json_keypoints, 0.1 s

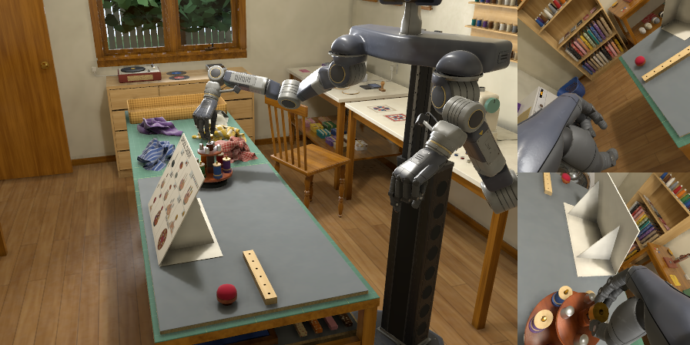R 402 -622 213, 0 0 -100, 87 50 0, 22, tips 16 25 124, 24 61 125, 7 62 125, -10 43 56, -22 42 51. L 442 357 316, 0 0 -100, -97 26 0, 19, tips 15 -23 124, 15 -70 125, 7 -43 74, -10 -40 66, -21 -39 59. Base. Camera 1309 999 841, -53 -75 -39, -81 58 -2
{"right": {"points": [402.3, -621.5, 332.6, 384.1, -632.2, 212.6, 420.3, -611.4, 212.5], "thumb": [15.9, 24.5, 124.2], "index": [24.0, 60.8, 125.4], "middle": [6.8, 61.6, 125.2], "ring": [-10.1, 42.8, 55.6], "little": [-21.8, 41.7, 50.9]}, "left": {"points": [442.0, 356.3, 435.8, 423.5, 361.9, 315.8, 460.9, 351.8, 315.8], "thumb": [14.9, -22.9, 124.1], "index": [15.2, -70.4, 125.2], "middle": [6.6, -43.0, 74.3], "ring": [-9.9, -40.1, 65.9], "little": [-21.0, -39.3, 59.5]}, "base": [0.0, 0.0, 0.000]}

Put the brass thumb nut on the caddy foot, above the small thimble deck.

{"right": {"points": [402.9, -621.1, 326.7, 391.1, -628.4, 206.7, 414.6, -614.9, 206.6], "thumb": [17.7, 42.4, 119.2], "index": [22.3, 51.0, 121.8], "middle": [6.3, 53.1, 121.6], "ring": [-10.3, 43.0, 55.1], "little": [-21.4, 41.7, 51.0]}, "left": {"points": [442.1, 356.5, 435.8, 423.3, 362.0, 315.8, 461.0, 351.8, 315.8], "thumb": [15.1, -22.9, 123.8], "index": [15.1, -70.8, 125.1], "middle": [6.5, -43.1, 74.6], "ring": [-10.0, -40.0, 65.9], "little": [-21.3, -39.3, 59.3]}}
